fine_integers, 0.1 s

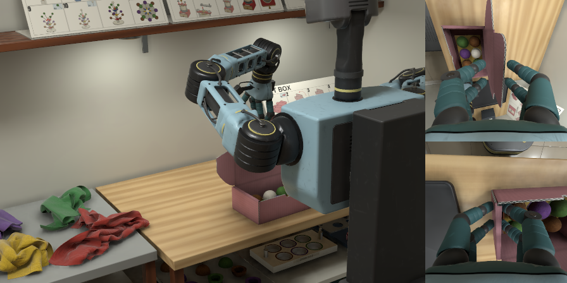R 425 -198 58, 0 13 -99, -1 99 13, 5, tips 18 -10 131, 19 11 130, -19 11 131, -19 -10 131. L 517 -61 283, 26 2 -97, 97 1 26, 33, tips 18 25 131, 19 -24 131, -19 -25 131, -19 24 131. Base. Camera -971 952 827, 82 -47 -32, -51 -86 -3
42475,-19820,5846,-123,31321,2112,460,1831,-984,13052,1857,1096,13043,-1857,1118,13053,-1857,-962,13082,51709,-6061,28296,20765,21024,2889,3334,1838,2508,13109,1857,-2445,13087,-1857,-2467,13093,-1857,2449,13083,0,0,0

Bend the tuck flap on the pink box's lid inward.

42461,-19788,5622,-129,31336,2122,0,1831,1628,11384,1857,-2547,10361,-1857,-2544,10377,-1857,2778,10287,52424,-6068,26214,20703,20989,2898,2336,1838,2025,13108,1857,-1955,13087,-1857,-1977,13093,-1857,2056,13083,1,-1,-4
